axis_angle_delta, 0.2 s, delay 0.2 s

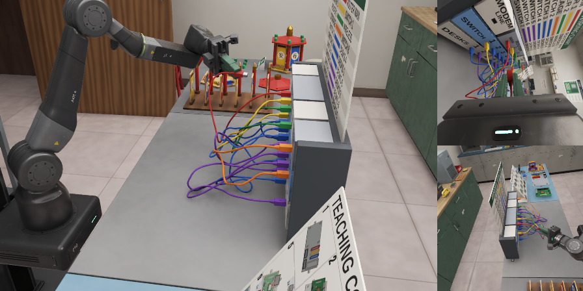R 591 229 233, 62 -75 -22, 0 -29 96, 11. Base. Camera 699 -854 591, -13 87 -48, 99 14 0

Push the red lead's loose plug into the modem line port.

position: 8.6 2.1 -2.2; rotation: -0.93 -0.04 0.35 17.7; gripper: 0.0
base: 0.0 0.0 0.0
